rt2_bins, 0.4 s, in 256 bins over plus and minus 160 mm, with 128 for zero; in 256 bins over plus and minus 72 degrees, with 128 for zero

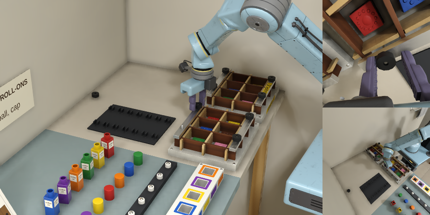R 520 53 77, 0 0 -100, 20 98 0, 34. Camera -123 1366 855, 45 -75 -48, -86 -52 1

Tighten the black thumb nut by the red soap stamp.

0 134 126 145 128 126 128 135
